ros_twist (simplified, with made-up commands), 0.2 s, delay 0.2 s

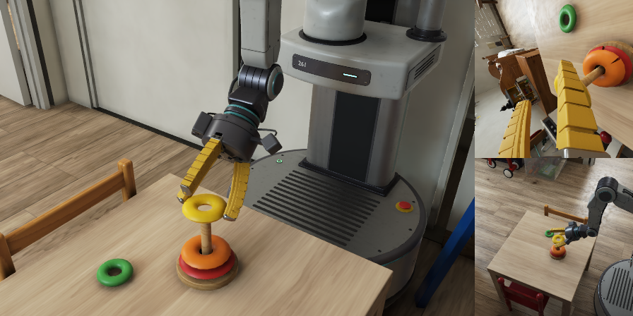R 599 50 606, 81 7 -58, -58 -6 -82, 81. Camera 1059 462 1067, -69 -50 -52, -59 81 0

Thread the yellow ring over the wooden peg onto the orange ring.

twist: {linear: {x: 0.005, y: -0.002, z: -0.047}, angular: {x: 0.00, y: 0.00, z: 0.00}}
gripper: {position: 0.066}
